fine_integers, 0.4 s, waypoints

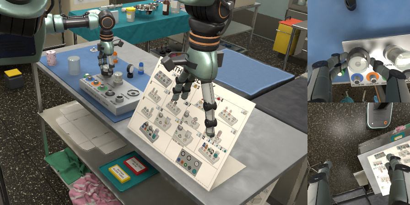R 409 -384 364, 0 0 -100, 0 100 0, 126, tips 0 -75 146, 12 74 147, -12 74 147. L 405 443 84, 0 2 -100, 18 -98 -2, 47, tips 0 32 145, 12 -32 147, -12 -31 147. Base. Camera 99 -914 736, 32 80 -51, 94 -34 6
40939,-38372,36445,4,-31397,0,12610,0,-7489,14558,1152,7365,14673,-1151,7365,14673,40500,44325,8414,-31120,-2865,18,4677,0,3239,14533,1152,-3233,14651,-1151,-3063,14664,0,0,0

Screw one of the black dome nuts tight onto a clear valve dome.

40947,-38397,36437,2,-31390,-12,12610,0,-7487,14560,1151,7360,14675,-1152,7360,14675,40249,44392,8295,-28946,11850,28,3193,0,1574,14067,1152,-1852,14363,-1152,-1780,14395,5,-6,-2
